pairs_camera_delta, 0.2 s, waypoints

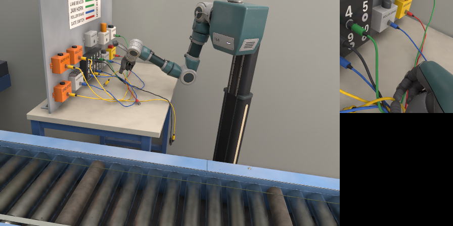R -282 -225 1707, -44 82 37, -6 -44 90, 0, tips 18 37 107, 19 52 108, 6 44 64, -10 41 57, -22 41 52. Base. Camera 1486, 9 -90 -43

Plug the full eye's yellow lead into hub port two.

position x=+2 y=-8 z=-3 rotation rx=-0.1 ry=+0.9 rz=+0.4 grip=+1 thumb thumb_x=+1 thumb_y=+5 thumb_z=-3 index index_x=+2 index_y=-5 index_z=-3 middle middle_x=+0 middle_y=+1 middle_z=-1 ring ring_x=+0 ring_y=+0 ring_z=+0 little little_x=+0 little_y=+1 little_z=-1 | base forward=+0 left=+0 turn_left=+0.0
